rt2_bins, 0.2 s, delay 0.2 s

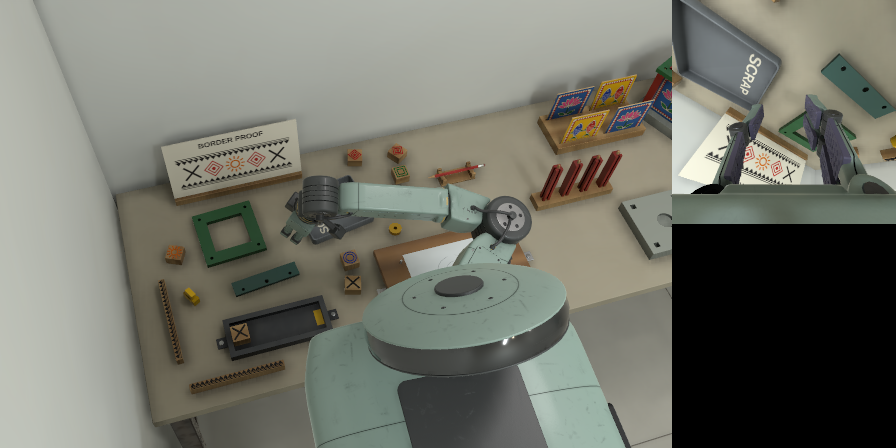R 660 117 100, 38 11 -92, -69 70 -20, 52. Base. Camera -202 252 1446, 53 -13 -84, -21 -98 2

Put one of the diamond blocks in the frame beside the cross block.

0 157 104 128 135 132 95 144 128 128 128
